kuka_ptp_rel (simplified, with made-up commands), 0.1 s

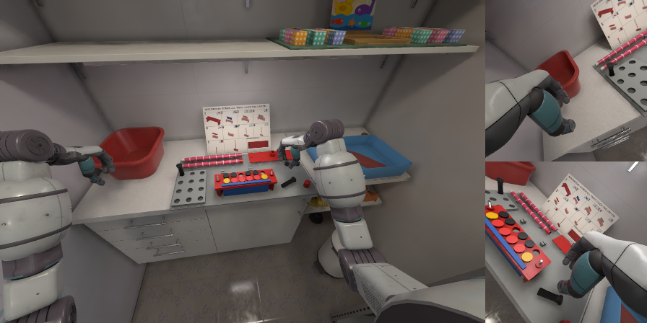R joints 30 22 2 111 36 -96 -10, 656 -300 1033, 0 1 -100, 93 36 0, 40, tips 21 28 153, 30 89 154, 6 88 155. L joints 29 29 15 113 33 -102 -2, 616 459 1092, -1 0 -100, -100 1 1, 43, tips 21 -26 153, 30 -89 155, 6 -90 154. Torso joints 564. Base. Head -8 42. Camera 116 -11 1551, 74 -10 -67, -14 -99 0

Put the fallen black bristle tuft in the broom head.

R: PTP_REL {A1 -1.22, A2 0.69, A3 0.79, A4 -1.30, A5 1.16, A6 1.68, A7 -2.27}
R: GRIP(40.2)
L: PTP_REL {A1 0.00, A2 0.01, A3 0.04, A4 -0.06, A5 0.03, A6 0.03, A7 -0.04}
